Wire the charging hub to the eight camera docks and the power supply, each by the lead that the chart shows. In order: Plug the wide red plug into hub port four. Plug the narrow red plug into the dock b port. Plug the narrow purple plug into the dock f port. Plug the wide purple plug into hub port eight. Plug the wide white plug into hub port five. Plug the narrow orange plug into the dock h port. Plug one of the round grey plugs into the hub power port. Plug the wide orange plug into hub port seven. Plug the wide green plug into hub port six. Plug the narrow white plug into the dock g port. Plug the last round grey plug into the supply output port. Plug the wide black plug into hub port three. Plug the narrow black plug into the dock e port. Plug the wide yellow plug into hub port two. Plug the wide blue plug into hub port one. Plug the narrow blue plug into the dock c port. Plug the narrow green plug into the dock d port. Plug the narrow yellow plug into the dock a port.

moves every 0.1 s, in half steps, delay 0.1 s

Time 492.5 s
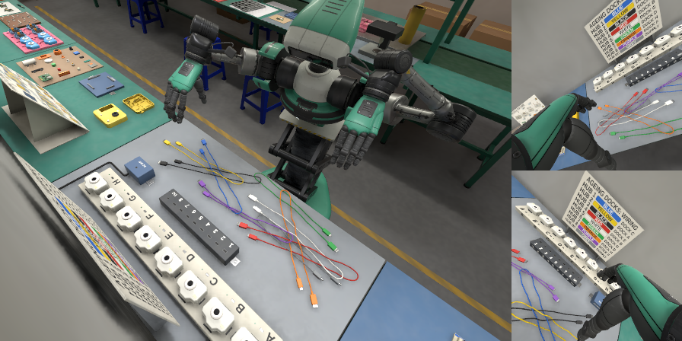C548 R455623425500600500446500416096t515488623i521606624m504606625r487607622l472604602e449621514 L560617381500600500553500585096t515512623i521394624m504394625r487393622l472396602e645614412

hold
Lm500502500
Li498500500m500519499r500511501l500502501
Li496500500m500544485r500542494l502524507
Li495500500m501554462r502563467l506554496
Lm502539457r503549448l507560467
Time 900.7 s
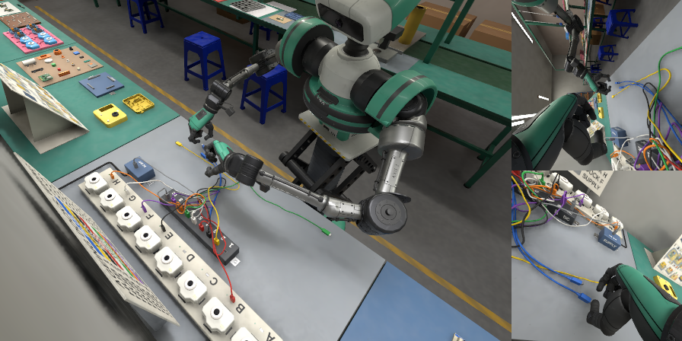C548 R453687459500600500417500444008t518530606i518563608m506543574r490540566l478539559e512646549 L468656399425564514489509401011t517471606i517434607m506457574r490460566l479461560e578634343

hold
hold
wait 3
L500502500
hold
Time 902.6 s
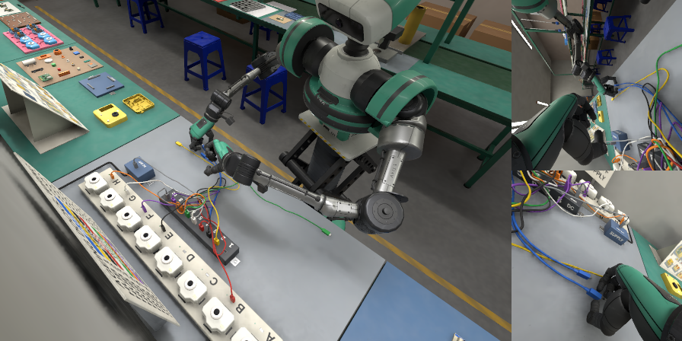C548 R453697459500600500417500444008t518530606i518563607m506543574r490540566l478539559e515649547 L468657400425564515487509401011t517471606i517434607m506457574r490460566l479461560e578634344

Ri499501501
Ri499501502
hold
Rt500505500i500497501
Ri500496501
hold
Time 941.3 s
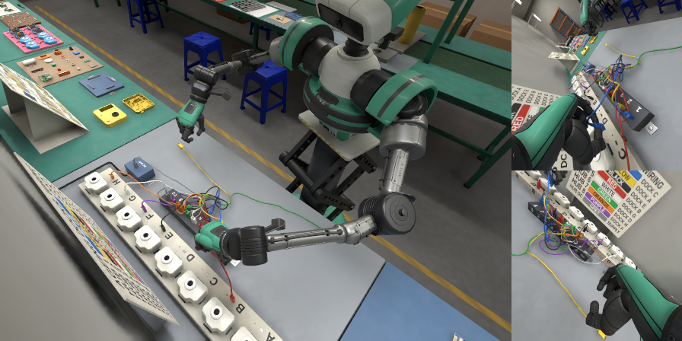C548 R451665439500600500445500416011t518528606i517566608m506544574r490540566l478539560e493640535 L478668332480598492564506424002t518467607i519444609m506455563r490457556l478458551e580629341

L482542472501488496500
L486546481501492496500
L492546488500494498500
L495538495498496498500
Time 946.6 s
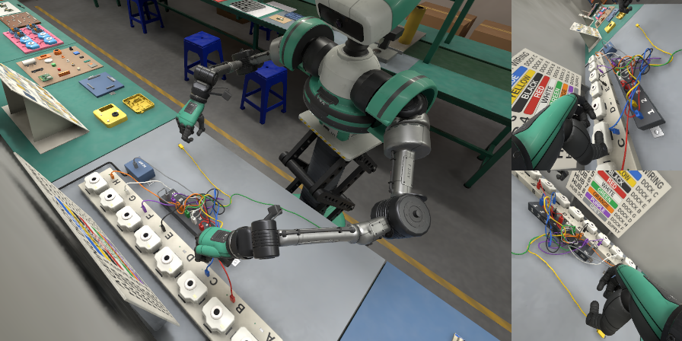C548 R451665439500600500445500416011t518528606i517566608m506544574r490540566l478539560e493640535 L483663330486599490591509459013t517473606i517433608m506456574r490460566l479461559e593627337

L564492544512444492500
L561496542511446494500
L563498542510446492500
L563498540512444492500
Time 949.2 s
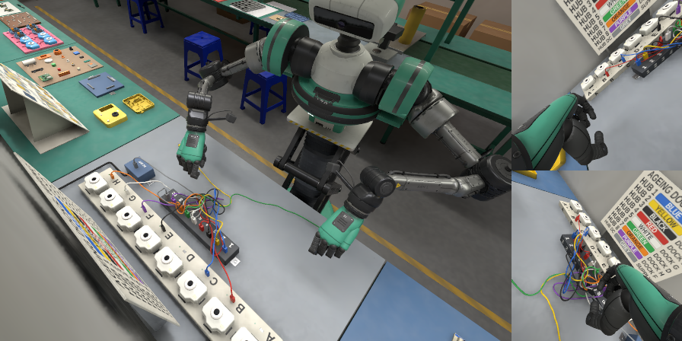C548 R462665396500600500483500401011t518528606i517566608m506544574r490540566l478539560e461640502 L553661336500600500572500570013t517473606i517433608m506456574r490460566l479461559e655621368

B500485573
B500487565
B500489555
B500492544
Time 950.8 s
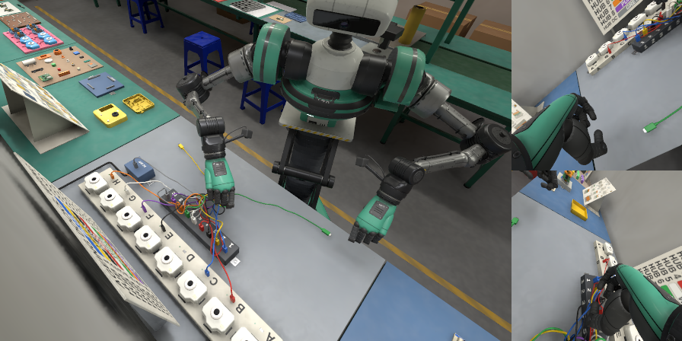C548 R485664371496599485542488410013t517527606i517567608m506544574r490540566l478539560e447638476 L575672353500600500569500572008t517469605i518436607m506456572r490460565l478461558e671626401

R527492506474446509500 L461578551500510500500
R527492506474446509500 L474562535
R527492508473446511500 L485542523
R527492508473446511500 L494520511
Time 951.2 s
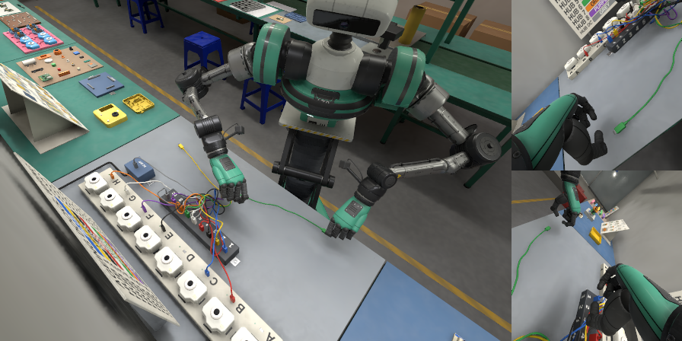C548 R490663371498595469569479431013t517527606i517567608m506544574r490540566l478539560e446636479 L568685361500600500574500567011t517472606i518435608m506456574r490460566l478461560e669632401

R527492508473448511500
R527492506476448509500
R525494505476450509500
R527492506476450509500
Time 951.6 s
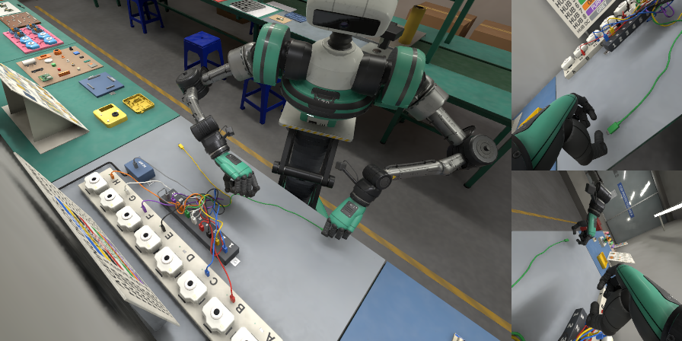C548 R497661372506587451592476469013t517527606i517567608m506544574r490540566l478539560e447638479 L568687363500600500574500567011t517472606i518435608m506456574r490460566l478461560e668634402

R527492508476448509500
R527492508475446511500
R527492508473446511500
R529492506473446511500
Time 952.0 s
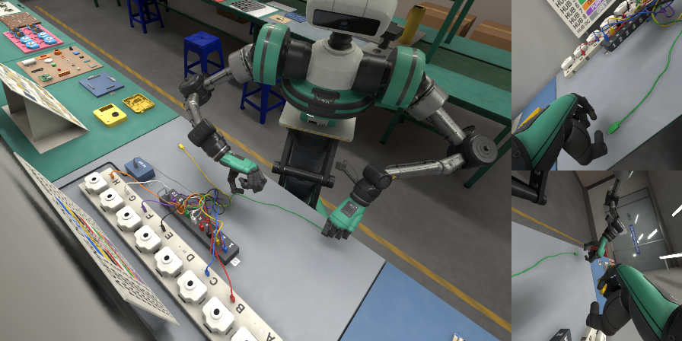C548 R502659373518580442598479503013t517527606i517567608m506544574r490540566l478539560e449642476 L568687363500600500574500567011t517472606i518435608m506456574r490460566l478461560e668634402

R529492508475448511500
R527494508478450510500
R523494507480456508500
R518496504484466507500
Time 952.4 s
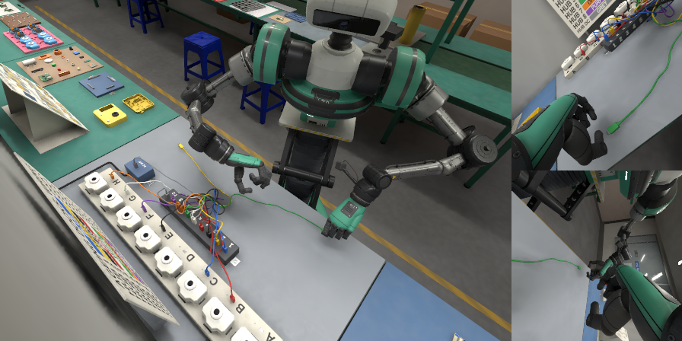C548 R508657375534571438591490540013t517527606i517567608m506544574r490540566l478539560e452645469 L568687363500600500574500567011t517472606i518435608m506456574r490460566l478461560e668634402

R512496503489478506500
R506496501493488503500
hold
hold
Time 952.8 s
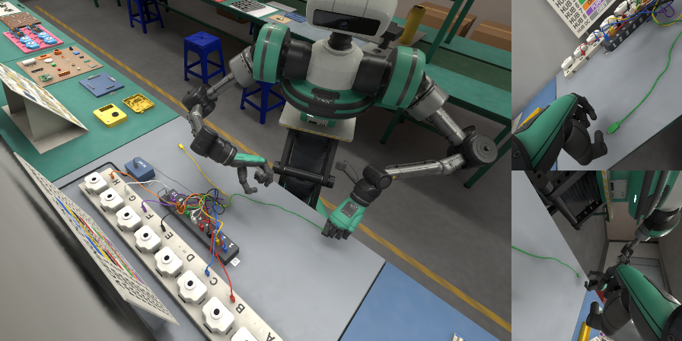C548 R511656375543567439582498557013t517527606i517567608m506544574r490540566l478539560e453646465 L568687363500600500574500567011t517472606i518435608m506456574r490460566l478461560e668634402

hold
L500512502500494500500
L499526504500486500500
L498540508500482500500
L498542508500482500500
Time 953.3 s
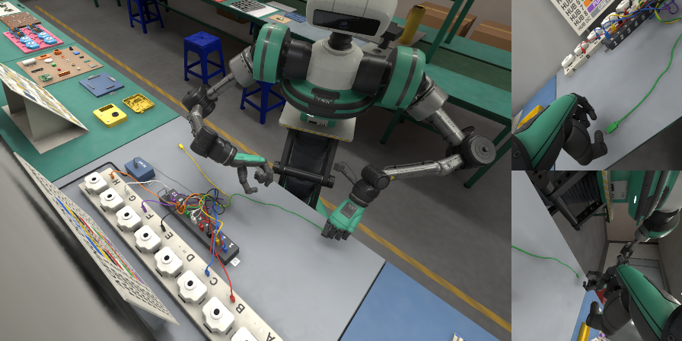C548 R511656375543567439583498556013t517527606i517567608m506544574r490540566l478539560e453646465 L567691363500600500570500572011t517472606i518435608m506456574r490460566l478461560e667637402

L499538506500486500500
L499528504
R500500500 L500520500
L500514500
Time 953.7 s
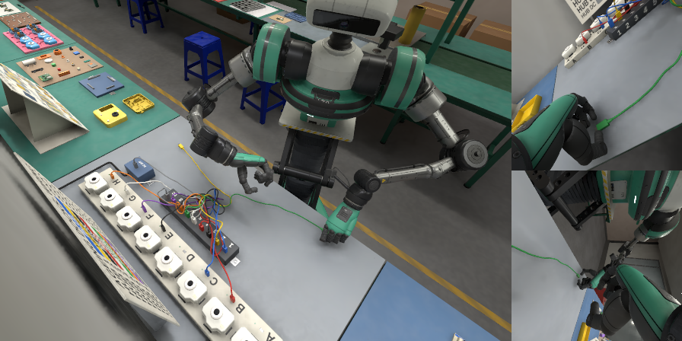C548 R511656375543567439583498556013t517527606i517567608m506544574r490540566l478539560e453646465 L567697364500600500564500577011t517472606i518435608m506456574r490460566l478461560e666640404

L500508500
hold
Li499499501
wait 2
Lt500495500i500504501
hold
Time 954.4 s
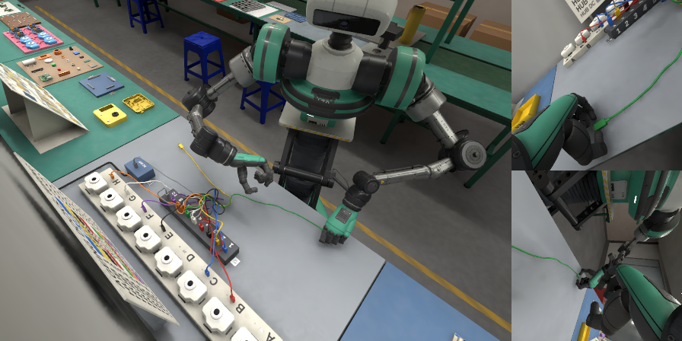C548 R511656375543567439583498556013t517527606i517567608m506544574r490540566l478539560e453646465 L567698364500600500564500577011t517472606i518435607m506456574r490460566l478461560e666640404

Li500504501
Lt500498500i500504500
Li500504500
Lt500498500i500504500
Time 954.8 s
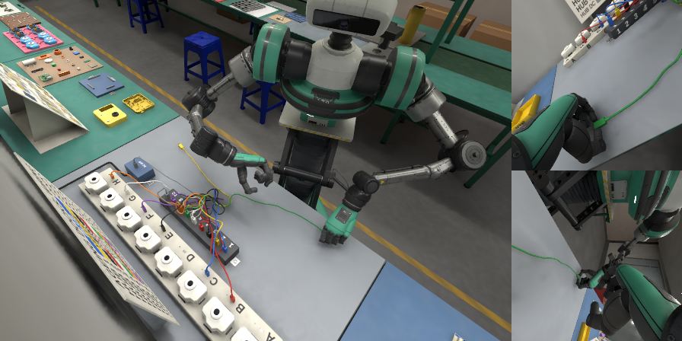C548 R511656375543567439583498556013t517527606i517567608m506544574r490540566l478539560e453646465 L567698364500600500564500577004t517467606i518439607m506456574r490460566l478461560e666640404

Lt500497500i500499500
Lt500500499i500501499r500500499l500500499
Lt501498498i501504499m500500498r500500497l501499498
Lt501497498i501506498m500500497l501500497
Lm500500497r500500497l501499497
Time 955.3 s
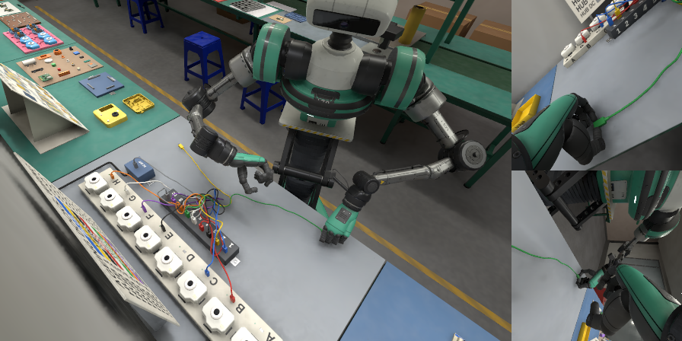C548 R511656375543567439583498556013t517527606i517567608m506544574r490540566l478539560e453646465 L567699364500600500564500577002t518466605i519441607m506456573r490460565l479461558e666640404

Lt500495498m500500497r500500497
Li501505498m500500497r500500497l500500498
Lm500500497r500500497l500500498
Lm500500497r500500497l500500498
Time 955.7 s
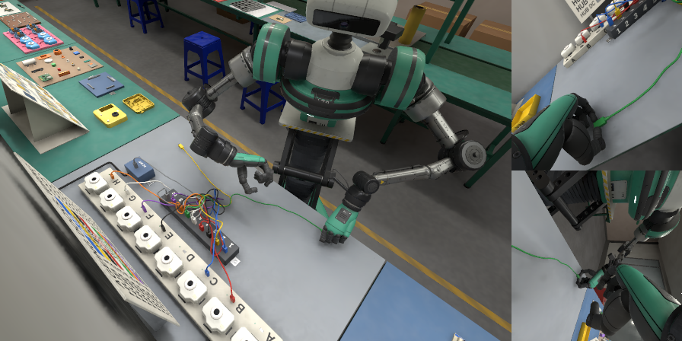C548 R511656375543567439583498556013t517527606i517567608m506544574r490540566l478539560e453646465 L567699364500600500564500577002t518465605i518441607m506456569r491460561l479460556e666640404

Lt500494497i501507497m500500497l500499498
L502498502t501488494i502512494m500500497r499499498l500499498
L500488502502500500500t502484491i503516491
L493466503507502506500m500499498r500499499l500499499
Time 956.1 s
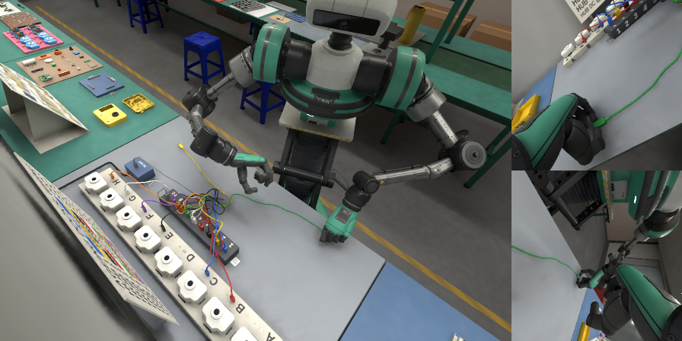C548 R511656375543567439583498556013t517527606i517567608m506544574r490540566l478539560e453646465 L567698364500600500564500577002t518465605i518441607m506456565r490460558l479460553e666640404

L483444504512506511500t502482490i504517490r500499499l500499499e505474485
L465432511522510521500l500499499
R502500500 L449434518533514529500m500500499r500499499
R512498501 L436448521538516535500i504517489r500499499l500500499
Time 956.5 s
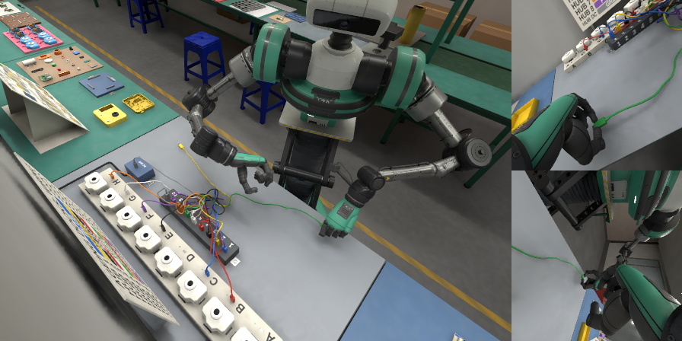C548 R511656375543567439583498556013t517527606i517567608m506544574r490540566l478539560e453646465 L563689366493599508567499575002t518465606i518442608m506455564r490458557l478458552e666636402

R528492502 L429460524539518537500
R553484503 L423468526543518538500
R574480506502500500500 L421468526545518540500
R584488508 L423470525543518540500
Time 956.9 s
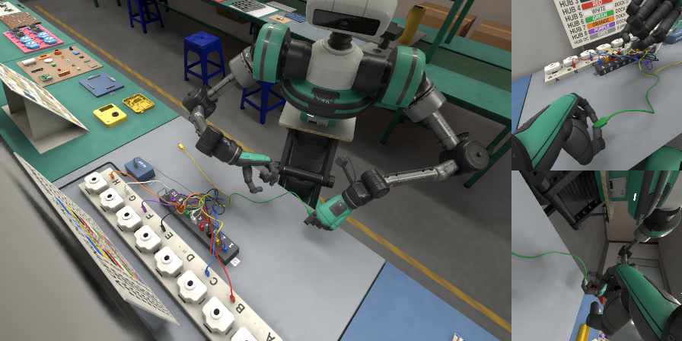C548 R518654376543567439583498556013t517527606i517567608m506544574r490540566l478539560e455647462 L547679372470587540577496564002t518465606i518442608m506455563r490458556l478458551e659640397

R580498509 L429474524537516537500
R555518510 L447480517529512527500
R529530508 L465486513519508518500
R507532506 L482492506510504508500
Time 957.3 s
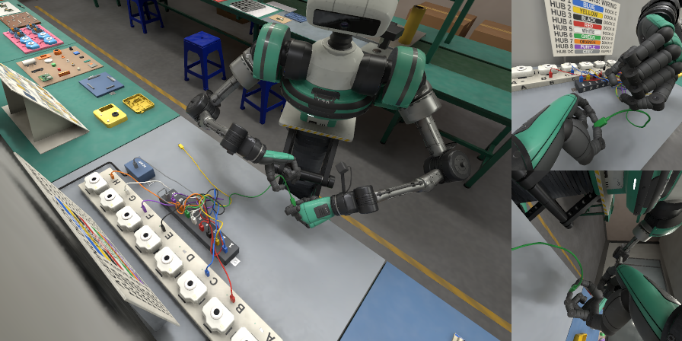C548 R532656377543568440583498556013t517527606i517567608m506544574r490540566l478539560e458650460 L534673377459567562583499556002t518465606i518442608m506455563r490458556l478458551e651646396

R501524504
R500514502
hold
hold
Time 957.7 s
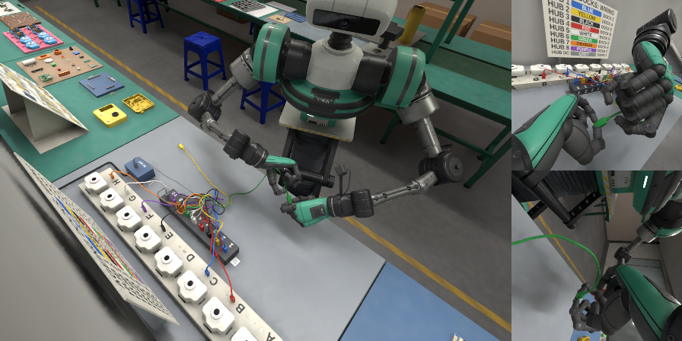C548 R533660378543567440583497556013t517527606i517567608m506544574r490540566l478539560e459651461 L532673378458564564584500555002t518465606i518442608m506455563r490458556l478458551e650647396

hold
hold
hold
R500506498498502498500
R503516497499504496500
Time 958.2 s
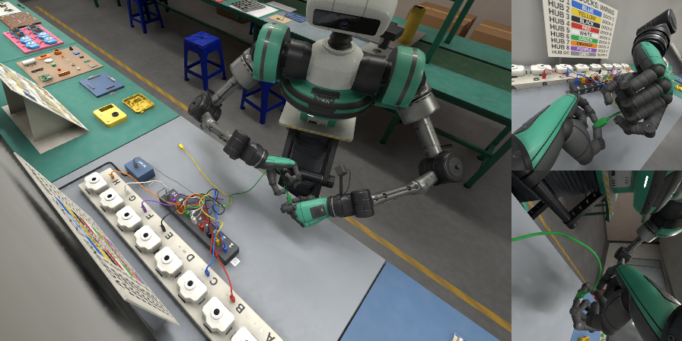C548 R533660378543567439583497556013t517527606i517567608m506544574r490540566l478539560e459652461 L532673378458564564584500555002t518465606i518442608m506455563r490458556l478458551e650647396

R505526497497506495500
R507530497497506493500
R507528497497506495500
R505524495
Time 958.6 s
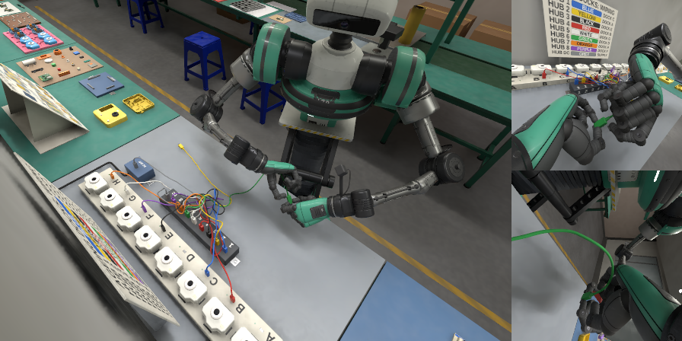C548 R534665377543564437585495553013t517527606i517567608m506544574r490540566l478539560e460653464 L532673378458564564584500555002t518465606i518442608m506455563r490458556l478458551e650647396

R505518497 L500500500
R503512497
R502506498
hold
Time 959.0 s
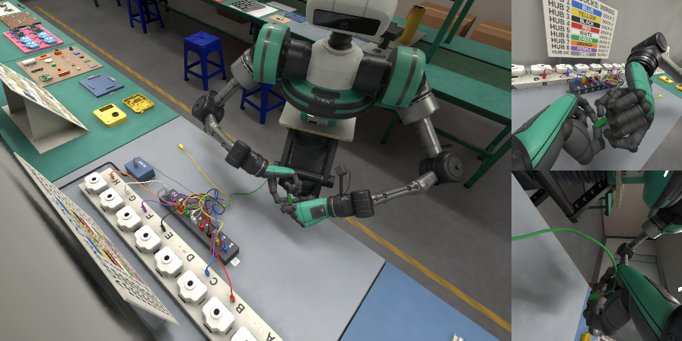C548 R534669376543564436585495552013t517527606i517567608m506544574r490540566l478539560e461655465 L532673378458564564584500555002t518465606i518442608m506455563r490458556l478458551e650647396

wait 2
Rt501505500i501495500
hold
Ri500495500
Ri500495500
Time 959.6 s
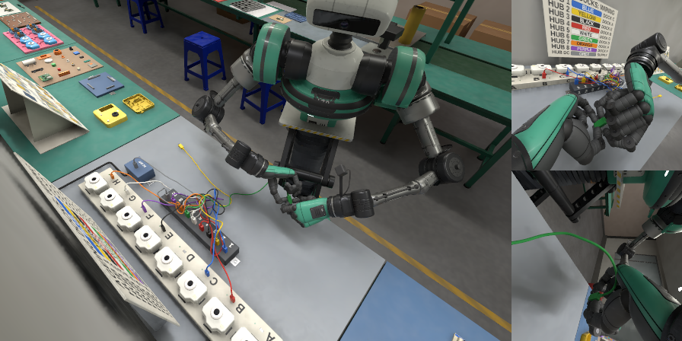C548 R534669376543564436585495552008t518531606i518564608m506544574r490540566l478539560e461655465 L532673378458564564584500555002t518465606i518442608m506455563r490458556l478458551e650647396

Rt499496500i500495500
Ri501494500
Rt500497500i501494500
Ri501494500
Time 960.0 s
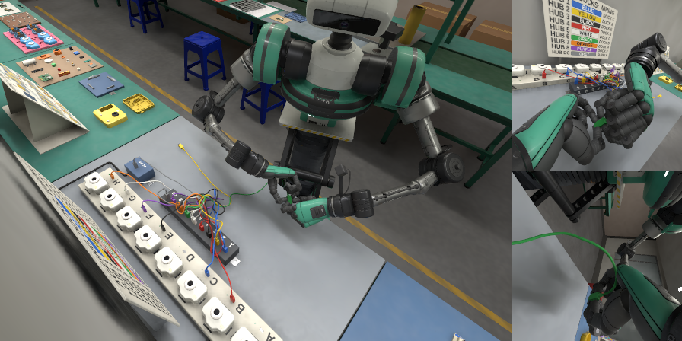C548 R534669376543564436585495552007t517528607i519557609m506544574r490540566l478539560e461655465 L532673378458564564584500555002t517465606i518442608m506455563r490458556l478458551e650647396

Rt501505498i501496497m500500499r500500499l501500499
Rt501513495i502490492m500500497r500500497l501501498 Lt502483490i504518487
Rt502520491i504484487l501500497
Rt502519489i504481485m500500497r500500497l501500497
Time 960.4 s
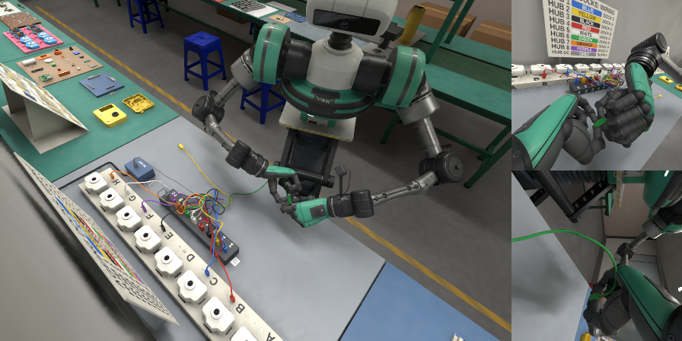C548 R534669376543564436585495552003t518532606i519555608m506544572r490540564l479539558e461655465 L532673378458564564584500555002t518465606i518442608m506455563r490458556l478458551e650647396

Rt502520488i505478483m500500497r500500497
Rt502520488m500500497r500500497l501500498
Rm500500497r500500497l500500498
Rt503522486i506477483m500500497l500500498
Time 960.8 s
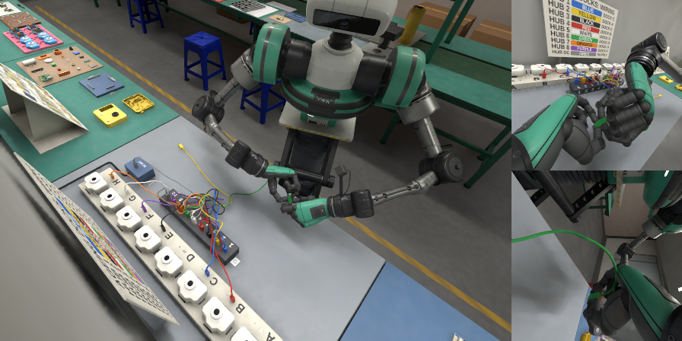C548 R534669376543564436585495552002t518533607i518556609m507544569r490540561l479539555e461655465 L532673378458564564584500555002t518465606i519442608m506455563r490458556l478458551e650647396

Rm500500497r500501497l500500498
hold
Ri506476482m500500497r500501498l500501498 Lt501490495i502510494
Lt500499500i500501500
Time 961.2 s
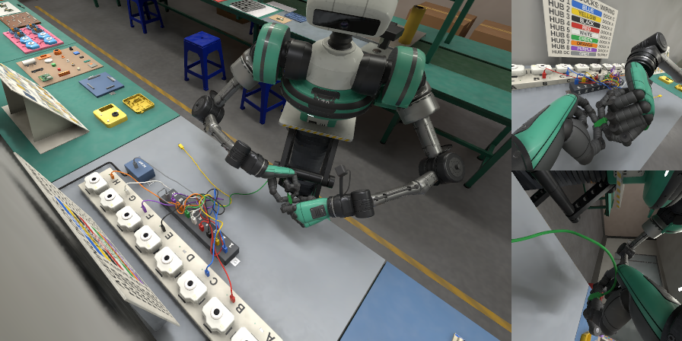C548 R534669376543564436585495552001t518534607i518556609m507544565r490540558l479539553e461655465 L532673378458564564584500555002t518465606i519442608m506455563r490458556l478458551e650647396

Lt500501500i500499500
Rt503523485m500501499r500501499l500501499 Lt500502500i499498500
Lt501502500i500498500
Lt501503500i500497500
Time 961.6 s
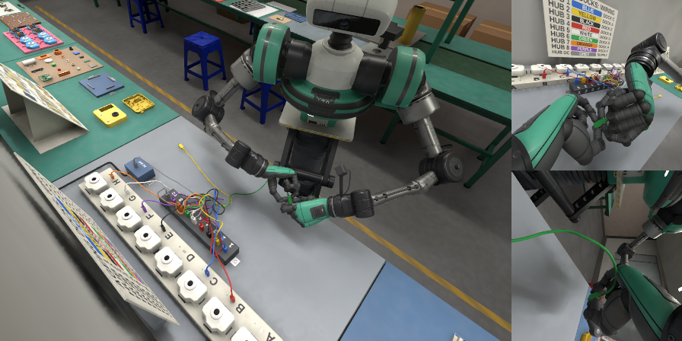C548 R534669376543564436585495552002t518534607i518556610m507545563r490542557l478541551e461655465 L532673378458564564584500555005t517467606i519440608m506455563r490458556l478458551e650647396

Ri506476481r499501499l500501500 Lt500507501i499494500m500501504r500502502l500501501
R500500500 Lt500507501m500501506r500502506l501502505
Lt500506500m500500506l500501504
Lt500501499m500500506l500501503
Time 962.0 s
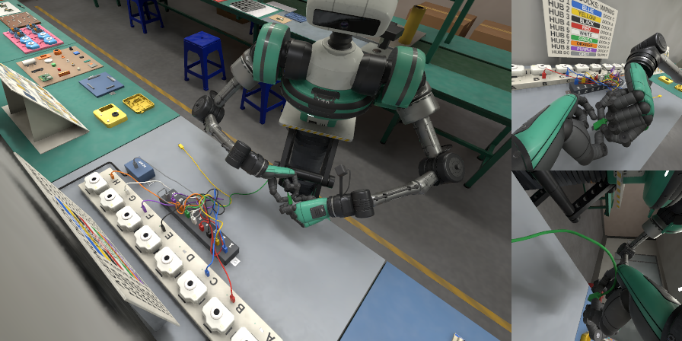C548 R534669376543564436585495552002t518533607i518556610m507545562r490542556l478542551e461655465 L532673378458564564584500555015t517475607i518434608m506456568r490460561l478460555e650647396

Lt500498499m500500505r500500502l500500502
Lt500497500m500500504r500500502
Lr500500502l501500502
L502500498r500500502
L503498495r500500502l500500502
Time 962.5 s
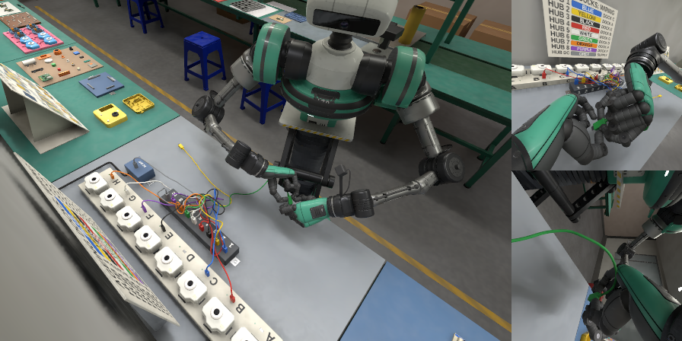C548 R534669376543564436585495552002t518533607i518556610m507545562r489542556l478542551e461655465 L532673378458564564584500555013t517473607i518434608m506456574r490460564l478460557e650647396

L508496490
L514492481
L523488468
L527484461l501501501
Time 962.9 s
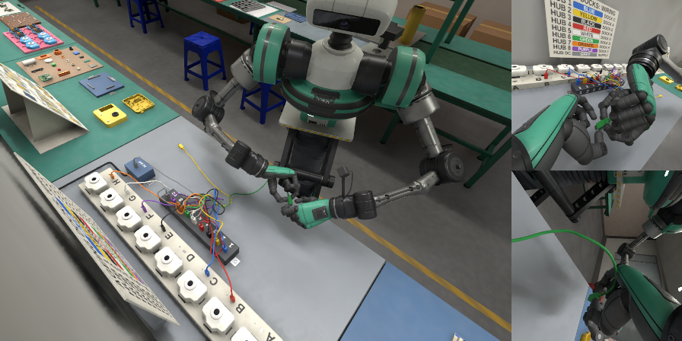C548 R534669376543564436585495552002t518533607i518556610m507545562r489542556l478542551e461655465 L534672376458564564584500555012t517472607i518434608m506456574r490460566l478460559e650647396

L525484460
L518488471
L509494486
hold
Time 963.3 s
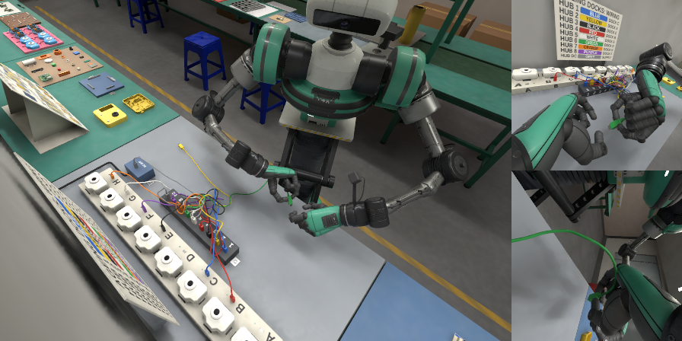C548 R534669376543564436585495552002t518533607i518556610m507545562r489542556l478542551e461655465 L539669368458564564584500555012t517472607i518434608m506456574r490460566l479461560e651645395

hold
R486496499504504499500 L512496492496500499500i500501500
R468494495509512498500 L526492483493500494500
R439490489515522499500e474476517 L548484465486498489500
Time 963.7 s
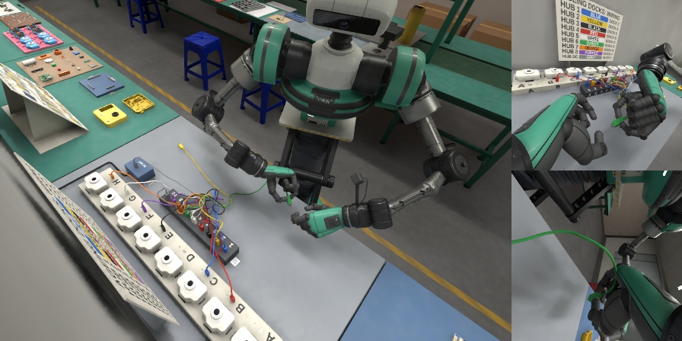C548 R533668376542565437586494551002t518533607i518556610m507545562r489542556l478542551e461655465 L540669367458565563584500555012t517472607i518434608m506456574r490460566l479461560e652644395

R415486486521530498500 L567478455479498485500
R393482483525536499500 L581476446469498481500
R385482482529540498500 L583480446466498476500e545450501
R384480477529542498500 L578488451465498474500e540452502
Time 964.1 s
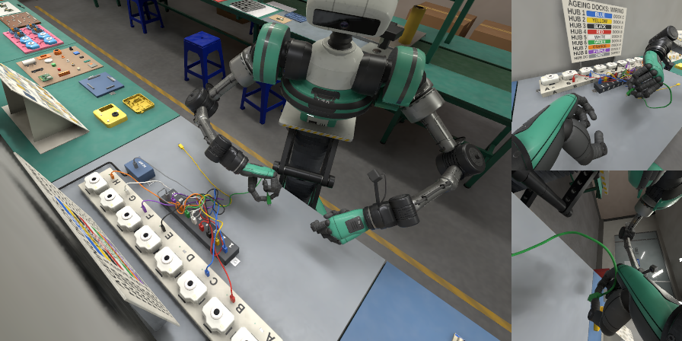C548 R514666373529574439595487530002t518533607i518556610m507545562r489542556l478542551e455649469 L554666357465579551583500556012t517472607i518435608m506456574r490460566l479461560e658638395

R385482471531542498500 L570494458461498471500
R390486460531544498500 L568498459459498471500
R396492451531546498500 L568498459455498470500
R403496445531546498500 L568498461457498470500
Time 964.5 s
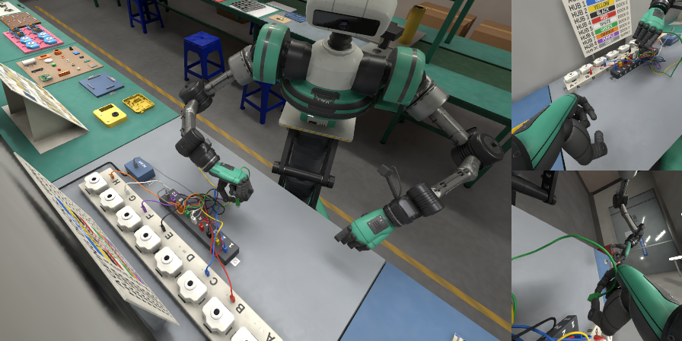C548 R491663367514585450598482497002t518533607i518556610m507545562r489542556l478542551e450643469 L569665347482595526582500558012t517472607i518435608m506456574r490460566l479461560e666629396

R409500440531544500500 L560498466461498471500
R412508434531542500500 L544498475472498480500
R413516430531542500500 L528500483481498486500
R419530430529540500500 L514500493
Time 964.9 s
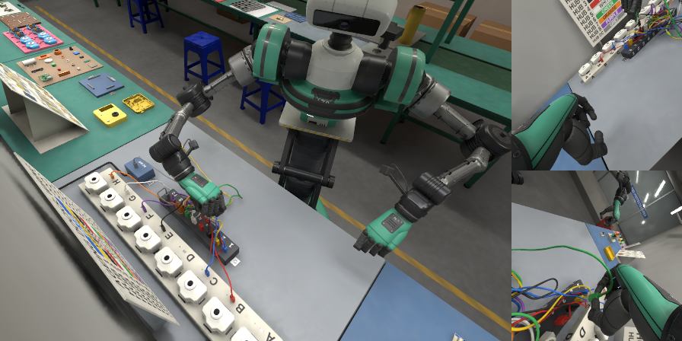C548 R470665354502595470591486460002t518533607i518556610m507545562r489542556l478542551e451639455 L581665339499600501581500559012t517472607i518435608m506456574r490460566l479461560e672623400

R429542432527538500500 L505500497497500497500
R445554441520532500500
R461560455516526501500
R477560473512516503500
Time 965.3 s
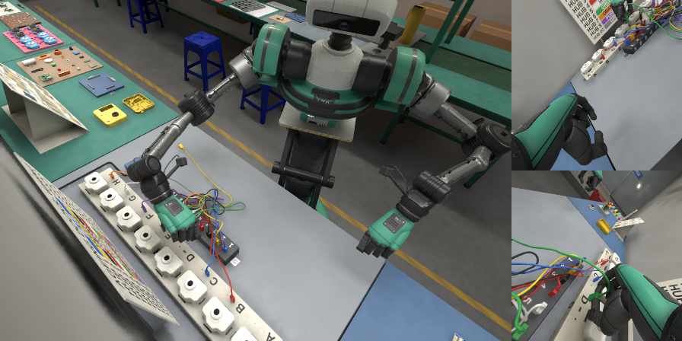C548 R457675342498599485579492439002t518533607i518556610m507545562r489542556l478542551e456636442 L582665339500600500581500559012t517472607i518435608m506456574r490460566l479461560e672623400

R488552487507510504500
R497538495
R500524500500502502500
hold
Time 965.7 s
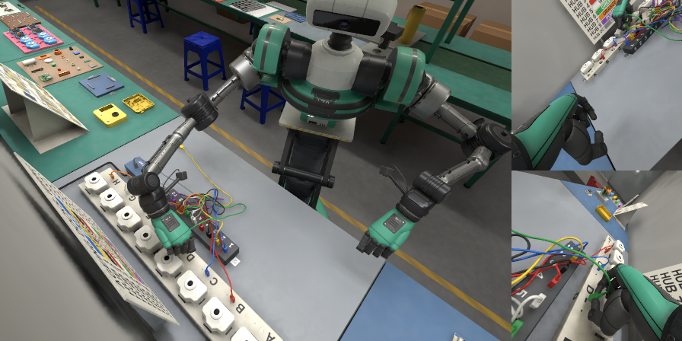C548 R455682341497599489576496435002t518533607i518556610m507545562r489542556l478542551e459637439 L582665339500600500581500559012t517472607i518435608m506456574r490460566l479461560e672623400

hold
hold
hold
R500504498498498502500
R498506498495498503500
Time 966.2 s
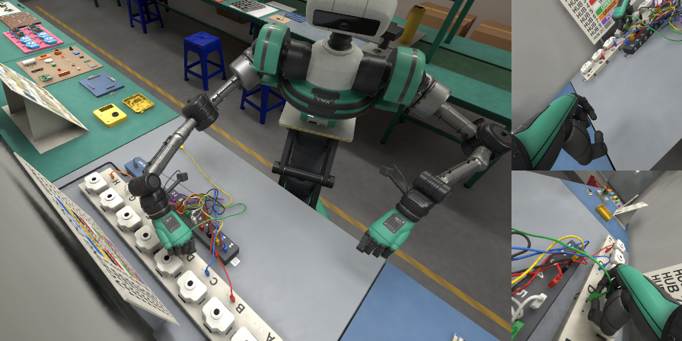C548 R455683341496599488576495435002t518533607i518556610m507545562r489542556l478542551e459638439 L582665339500600500581500559012t517472607i518435608m506456574r490460566l479461560e672623400

R498510500494502501500
R498512502494506499500
R500514502494508499500
R501512504494506499500
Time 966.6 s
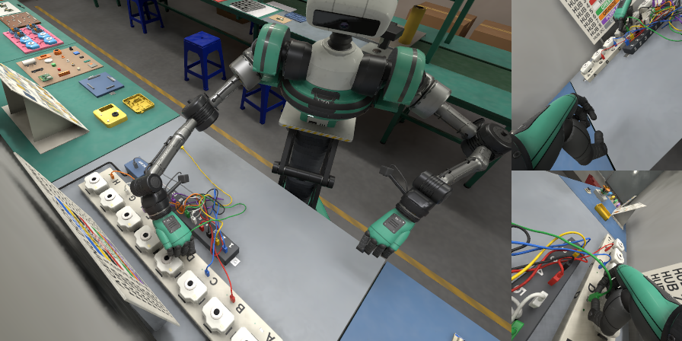C548 R455685340496599484574493434002t518534607i518556610m507545562r489542556l478542551e459639442 L582665339500600500581500559012t517472607i518435608m506456574r490460566l479461560e672623400

R499514504496492499500
R500514502500478500500
R500516500502486500500
R500514500502502500500
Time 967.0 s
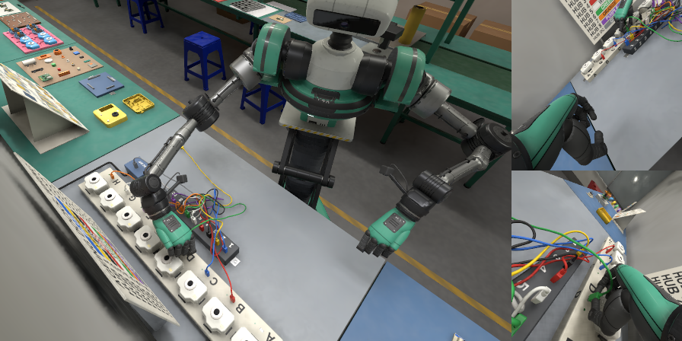C548 R455685340497598482579491440002t517534607i518556610m507545562r489542556l478542551e459639441 L582665339500600500581500559012t517472607i518435608m506456574r490460566l479461560e672623400

R502514502500508500500
hold
R500514502502502500500
hold
